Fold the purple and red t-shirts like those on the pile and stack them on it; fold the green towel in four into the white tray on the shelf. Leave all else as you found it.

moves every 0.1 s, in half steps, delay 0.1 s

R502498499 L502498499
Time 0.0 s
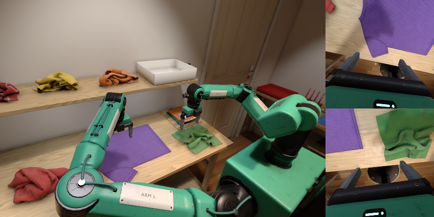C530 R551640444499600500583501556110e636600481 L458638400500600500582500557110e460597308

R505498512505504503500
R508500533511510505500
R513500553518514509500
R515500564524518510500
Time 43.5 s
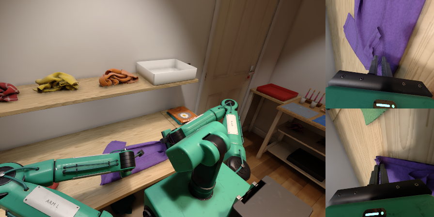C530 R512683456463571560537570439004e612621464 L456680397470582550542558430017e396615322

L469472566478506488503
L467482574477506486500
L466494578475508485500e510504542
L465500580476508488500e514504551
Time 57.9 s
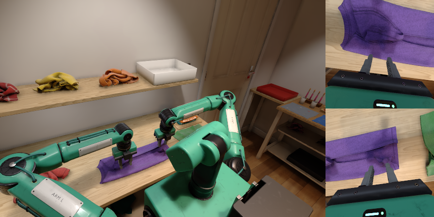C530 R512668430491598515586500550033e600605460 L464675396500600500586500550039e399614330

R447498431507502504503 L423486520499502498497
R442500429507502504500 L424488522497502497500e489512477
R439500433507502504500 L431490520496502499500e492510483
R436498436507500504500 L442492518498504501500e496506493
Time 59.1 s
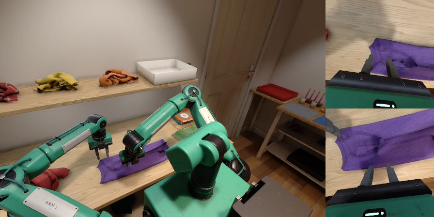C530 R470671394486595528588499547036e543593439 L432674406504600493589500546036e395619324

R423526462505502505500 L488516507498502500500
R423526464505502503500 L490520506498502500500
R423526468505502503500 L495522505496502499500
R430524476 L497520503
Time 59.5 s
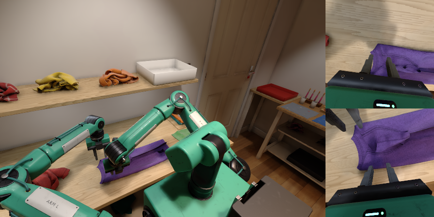C530 R453676385485594531589499545036e527597428 L429678408505599491589500545036e395621326

R443520481503502503500 L500516502
R468510490 L502508500500500500500
hold
hold
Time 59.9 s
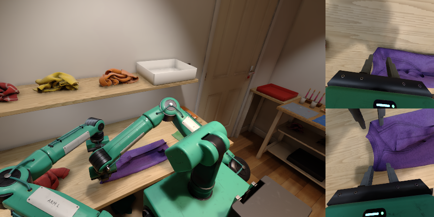C530 R441681381485593534590499544036e517602420 L428682408505599489590500544036e395623327

hold
R502500500
hold
hold
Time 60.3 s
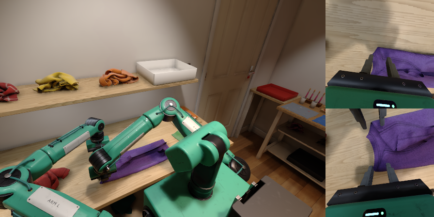C530 R441681381484593534590499544036e517602420 L428681408505599489590500544036e395623327

R504498501 L502498499
hold
hold
hold
R506504500e499498498 L507504504500500498500
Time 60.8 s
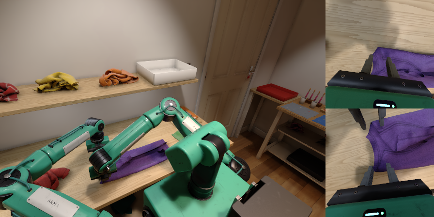C530 R441681382484593534590499544036e517602420 L428681408505599489590500544036e395623327

R508510500501502496500 L511508505501500494500
R510514502503502495500 L513512505504500493500
R508516502503502495500 L509516504503498495500
R506516501 L507520504
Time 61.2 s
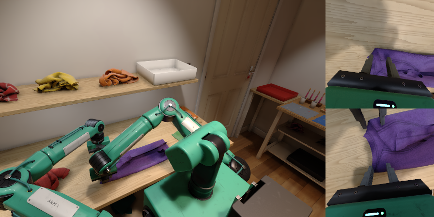C530 R442684382487593535590496543036e517602419 L430684409509599491589496544036e394625327

R504516501 L505520503500500498500
R504516501 L504518501
R504512499 L504514499
L504508499
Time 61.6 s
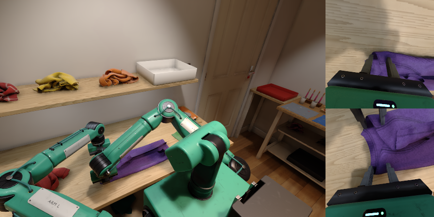C530 R443687382488593536590495543035e516603419 L430689410510599491589494545036e394628328

R502504499500500498500
hold
hold
R504504501500500500494 L502502500500500500493
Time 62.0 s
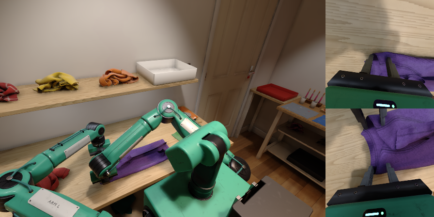C530 R443687382488593536590495543035e515604419 L430689410510599492589494545036e394628328

R506504501500500500490 L504502501500500500490
hold
R504504501500500500494 L504502499500500500493
R506504501 L506502500e503496505
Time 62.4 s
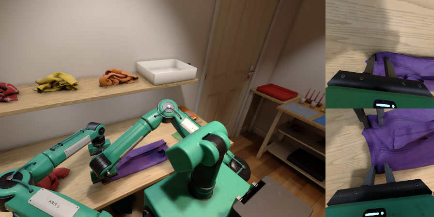C530 R443687382488592536590495543021e515603419 L431689410511599492589494545020e394628328

R506504501498500500495 L504504501500500502496
L506504501
R504504501500500500494 L504502499498500500494
R506504501 L504502499
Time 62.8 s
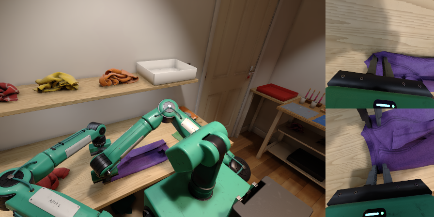C530 R444687382489593536590495543011e516604420 L431689410510599492589495545011e394627328

R506504501500500500494 L504504499500500500495
R506504501500500500495 L506504500500500502495
R505504503 L504504501
L504504501
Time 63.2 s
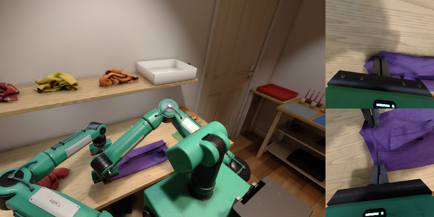C530 R444687383488592536590495543004e516603420 L432689410510599492589495545003e394627328

R506504501
hold
hold
hold
R505486503500498502500 L504486499500500502500
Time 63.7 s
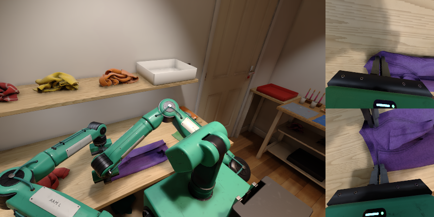C530 R444687383488592536590495543004e516603420 L432688411510599492589495545003e394627329

R507468504500496506500 L506468500500500506500
R513452505501496511500 L510452502501498511500
R517444504503496511500 L514442503503498511500
R519440507503494511500 L517438506503500513500e515458512
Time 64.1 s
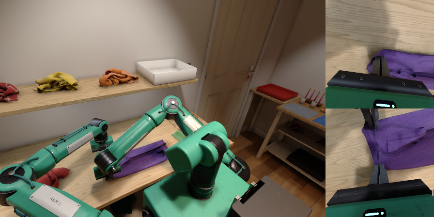C530 R446680384483591537589499545004e520600422 L433682411505600492589499546003e395624330

R520442509503494511500 L519442507503500513500
R526444513505494514500 L522446510505498514500
R529446516507494514500 L526448513507498514500
R533450515507492512500 L531450514508498517500
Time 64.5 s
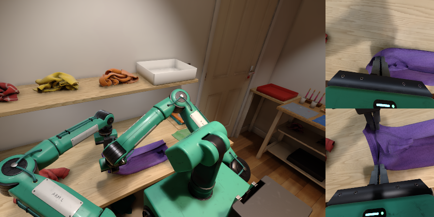C530 R450668386473588539587505549004e528592425 L437670413496600496588506546003e399616332

R537454516507494512500e552464515 L535454515506498516500
R535462515507494512500 L533462515505498514500
R530468514506496510500 L528470513506500510500
R518482509503498505500 L517482506505500505500
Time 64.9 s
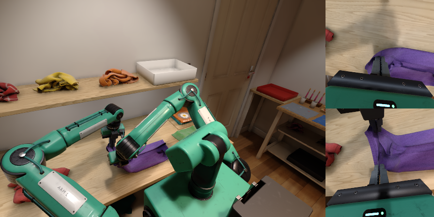C530 R457660389463583542584510553004e539584428 L443661416485599500587513548003e403608337

L508494502501500502500
R502500499
hold
hold
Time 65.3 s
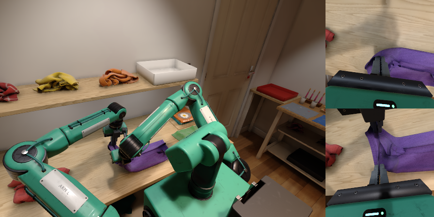C530 R459658390462582542584511554004e542583429 L444660417484599501587514548003e405607338

L502498499
hold
R502496499
L504498499
hold
hold
L502498500
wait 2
B500499500
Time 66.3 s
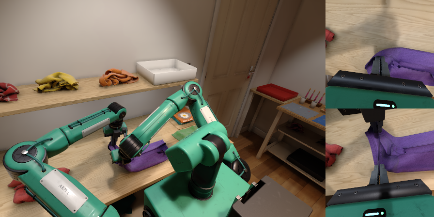C530 R459658390462582542584511554004e542583429 L445660417484599501587514548003e405607338

B499492500
R504498499 B498479500
B497464501
B495452501
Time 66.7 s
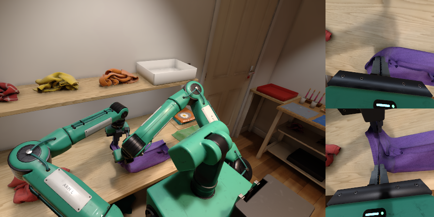C530 R463658392462582542584510554004e545583431 L449660419484599501587513548003e408607340

B494443500
B494439500
B494438501
B494442501
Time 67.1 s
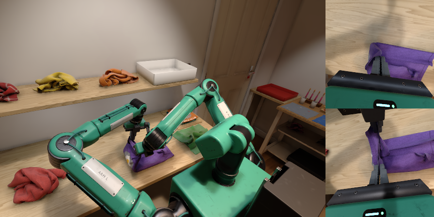C530 R485658404462582542584511554004e565583442 L471660431484599501587514548003e428607351

B495448500
B496459500
B497471500
B499486500
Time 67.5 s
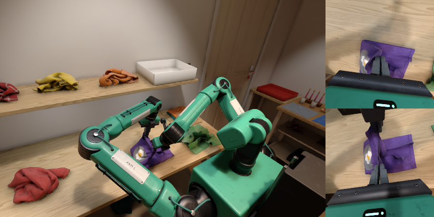C530 R503658414462582542583511554004e584583452 L488660441483599501587514548003e447607361

hold
hold
hold
hold
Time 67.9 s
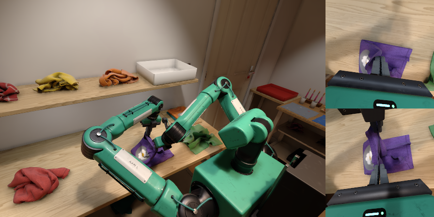C530 R503658415462582542583511554004e587583454 L489660441484599501587513548003e450607362

hold
hold
hold
R510506502497496505500 L510506502497500505500
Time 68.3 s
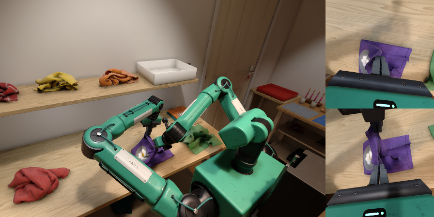C530 R504658415462582542583511554004e587583454 L490660441484599501587514548003e450607362

R519516507493490511500 L517514506491498512500
R528524513492488516500 L524520510487498517500
R528526513491486518500 L526524511486498521500
R524528510489484518500 L522526510486496521500
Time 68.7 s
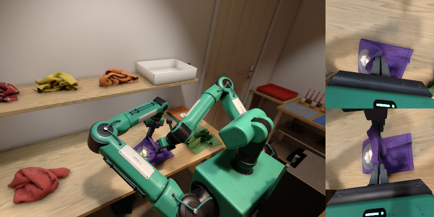C530 R507662417452580536578520559004e591585460 L493663443475597494584524548003e454605368

R522530510489484518500 L522528510486496521500
R522530510489484518500 L520530509484498521500e543496556
R521530507489486520500 L519528507484498521500e552486555
R519532507489486520500 L517528506484498521500e558478550
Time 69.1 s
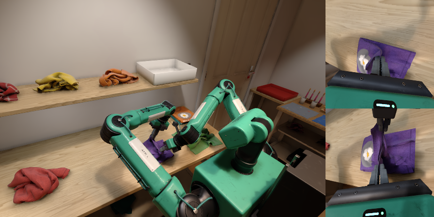C530 R511668419439575524568535565004e600592470 L497670445461591483578542546003e462604380

R517534506489486518500 L513530505484500521500e558486550
R515534506489486518500 L513530507484500521500e559492550
R514534503489486518500 L511530507484500521500e562492549
R512530503492486516500 L509528504487500517500e553500542
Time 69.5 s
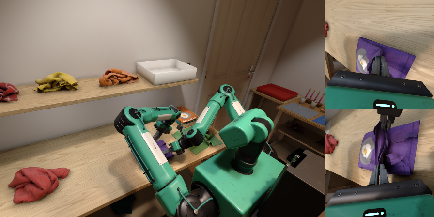C530 R515676421427567511555548568004e608604481 L499676447448581473570558541003e474601391

R510524501492488515500 L506522501490500514500e537510534
R504514499 L502514499494500509500
hold
hold
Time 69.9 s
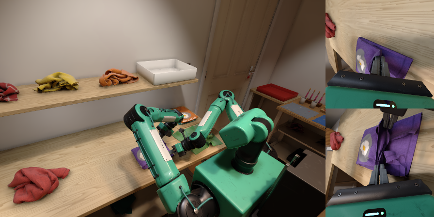C530 R516680422421562503547555569004e614616488 L501681448441574467565567536003e483601397

hold
hold
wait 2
R499500498 L498498500
hold
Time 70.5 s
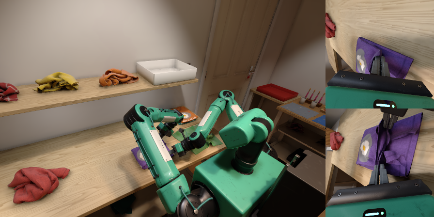C530 R516680422421562504547555569004e614616488 L501681448441574468565567536003e483601398

hold
R500498498
hold
R502498500500498502500 L502498499498500501500
R505498503497496505500 L506494501496500507500
R509498506496494507500 L511492505493500511500
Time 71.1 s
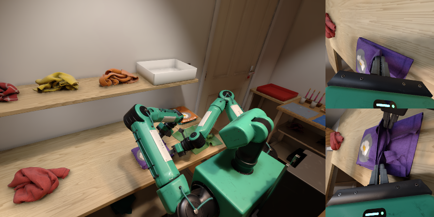C530 R516680422421561503546556569004e614616488 L500681448441574467565567536003e483601398

R511498507496494507500 L515490508493500513500e544494523
R509498504497496505512 L511494505495500511511e541490519
R505500503 L508496502
R504500501 L504498501
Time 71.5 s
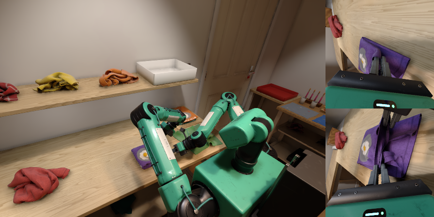C530 R518680424418558498541560569016e621621491 L503679449435567464558574533014e491600402

R504498499 L502498500
R510492501 L507496504
R520488501 L516490508
R528482503e533482498 L524482512
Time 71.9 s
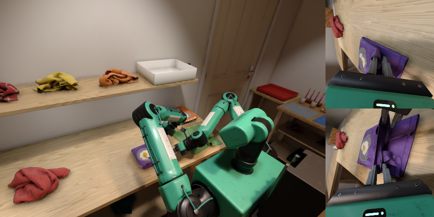C530 R519680424418558498541560569016e623621491 L504679450435567464559574533014e492600402

R532476504e540476496 L527476515
R532470504502502499500e539464491 L525470515503500497500e524488504
R530466504504504493500e531450485 L521464514505500489500e523470491
R520470501504506493500e519454484 L515468508507500489500e516468487
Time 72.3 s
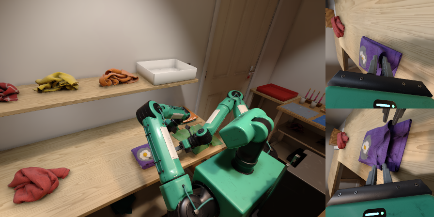C530 R525675425418558499541559569016e631615490 L509675454436568464559574533014e496599404

R509482498 L506482501e508486494
L500496498500500498500e502500500
hold
hold
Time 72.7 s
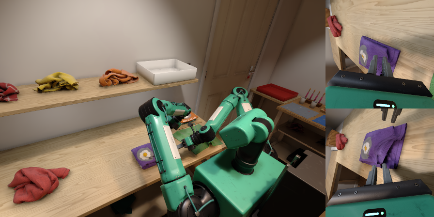C530 R528671426420560502545557569016e633609488 L511671455439572466563570535014e498594402

hold
hold
L499498496
R499498498
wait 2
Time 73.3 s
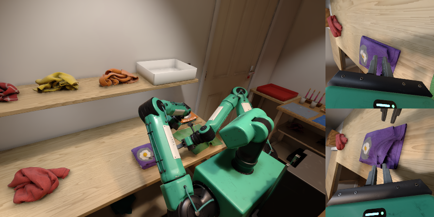C530 R528671426420560502545557569016e633609488 L511671455439572466563570535014e498594402

hold
R500496494499508498503 L498496500501508494503
R502494492495518495506 L493494502505516487507
R502492490493524494500 L489492501507522481500
R502492492492528492503 L489492503507526479503
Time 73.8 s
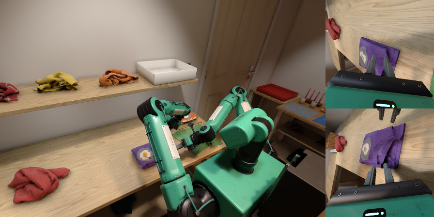C530 R528671425421562506550557565022e630608487 L510670455441575470568566532021e495593400

R502492492490530491500 L490494506507528479500
R500492492489530493504 L490494506507528479504
R500492494491530494500e460474479 L491496504508528477500e453500467
R500494494492530492503 L493496502508528477504
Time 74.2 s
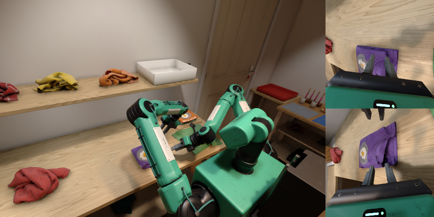C530 R529669424427567517565559549029e622604484 L508669457448584485582554521028e486592393

R500494494492530492500 L494494500508526477500
R500496494490530491504 L493496502505526479504
R499496496489530493500 L493496502505528479500
R499498496491530494503 L496498501507528479503
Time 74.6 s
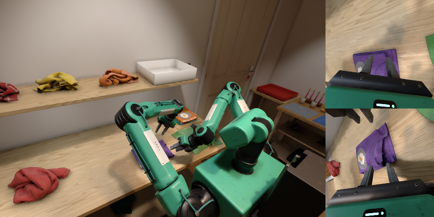C530 R529668423437573527578557526036e612598479 L506668458463593500593537503036e473594384

R497498495491530494500 L496498499508528477500
R498498493492530492500e466486479 L497498497506528477500
R497498495489530493500 L497498497503528480500e460524471
R497500495489532493503 L497498495499528481503
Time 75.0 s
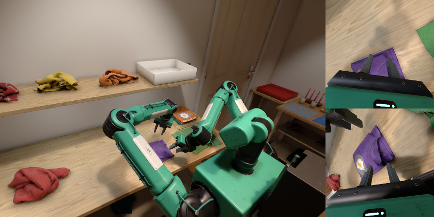C530 R528668422447578534584554507039e606596476 L505668458477597510596524488039e465598379

R497502497489532495500 L498500493494530482500
R492502498491532496500 L496502493492530483500
R490500498491530496500 L496502493491530485500
R491502496489530495503 L498500491492530483503
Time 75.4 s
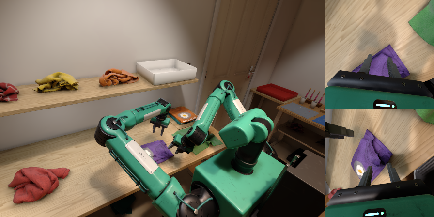C530 R527669422459582539585550483042e600594472 L504669457492599510594511466042e458604374

R490502498489532495500 L496502491492530483500e483526494
R488502499489532495500 L496502491492532483500
R488502499489532495500e476502488 L496504491491532485500
R488504499489530495500 L496504491489530485503
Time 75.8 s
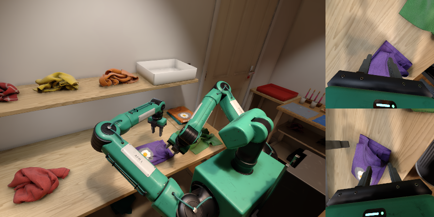C530 R524669421471587540580545460045e594595470 L503669455506600504584498446045e454609373

R488506499491530496500 L499506489490530483500
R490506499491532496504 L497508489492530483500
R488508499489532495500 L497510489491530485500
R490508499489532495500 L496508491491530485500
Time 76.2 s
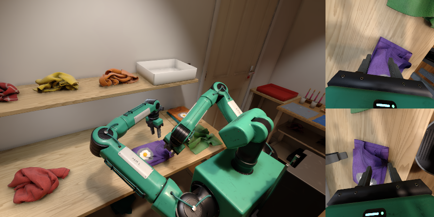C530 R521671421483591538570538440048e589596467 L502671453517598495569484429048e452616373

R492508500489530495500 L498510491492530483500
R492512500491528496500 L496516491491528485503e499526512
R493532502494520499500 L499534489494520490500e498524508
R495548503 L501548490
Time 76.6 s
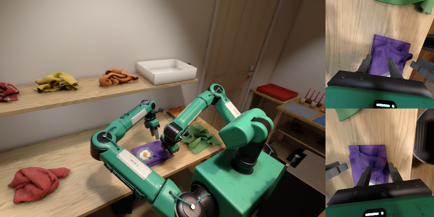C530 R519673421495594533556530423049e586599467 L501674451526595484550473418051e451622375

R498536501 L501536494
hold
R502498499500500500500 L502498499
hold
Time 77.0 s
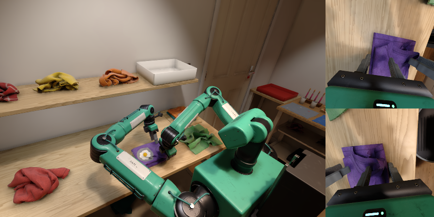C530 R518680422496595532553529420049e583603467 L501681450527595482546471416051e450626375

hold
hold
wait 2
R504498501 L506498501
R506498501 L505498503
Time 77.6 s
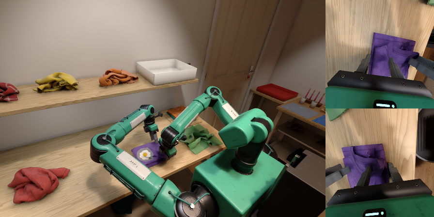C530 R518680422496595532553529420049e583603467 L501681450527595482546471416051e450625375

hold
hold
hold
R502504500 L502504499
R502510500 L502508499
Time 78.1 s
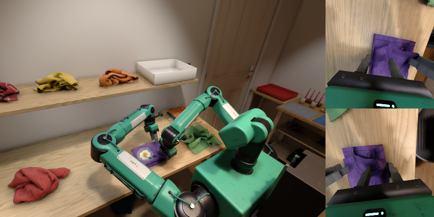C530 R518680422496595532553529420049e583603468 L501681450527595482546471416051e450626375

R502514499 L502514499
R500516498 L502516499
R502516500 L502516499
R502516500 L502516499
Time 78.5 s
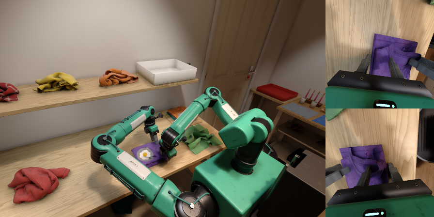C530 R518683422496595532553529420049e582604468 L501684450527595482546471416051e450627376

R502514499 L502514499
R502512499 L502512499
hold
R502504500
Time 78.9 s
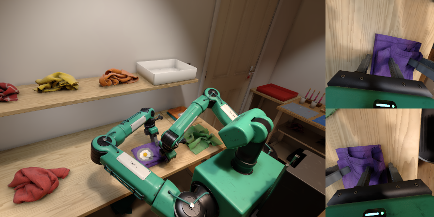C530 R518686422496595532553529420048e582606468 L501687450527595482546471416051e449629376

hold
hold
R501504502500500500494 L503504497500500500491
R499504504500500500486 L503504495500500500483
R499504506 L505504495
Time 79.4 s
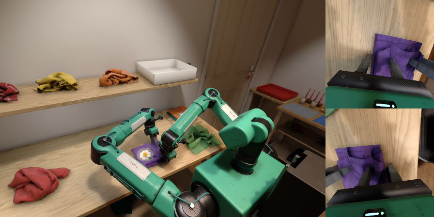C530 R518686422496595531553528420042e582606468 L501687450526595483546472416043e449629375

R499502504502500500490 L505502495498500500490
R499504506 L506502493498500500490
R499502506501500502490 L505502495500500500492
R497504505501500502490 L505502495
